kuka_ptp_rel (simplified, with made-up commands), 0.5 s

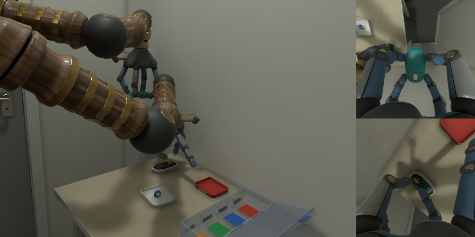R joints 4 54 -67 71 41 -90 -125, 761 104 870, 17 1 -98, -98 -2 -18, 30, tips 0 -25 179, 146 0 158, 0 25 179, -146 0 157. L joints -45 82 85 100 -83 -96 -97, 706 269 1078, 0 0 -100, -73 68 0, 73, tips 0 47 179, 47 -1 178, 1 -46 178, -45 0 178. Torso joints 402. Camera 130 -756 1366, 58 75 -31, 81 -59 7

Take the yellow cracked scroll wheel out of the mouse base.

R: PTP_REL {A1 -0.46, A2 -0.39, A3 -0.14, A4 -1.56, A5 -0.33, A6 1.39, A7 -0.47}
R: GRIP(30.5)
L: GRIP(57.7)
L: SET_middle({middle_x -1.1, middle_y 0.0, middle_z 0.0})
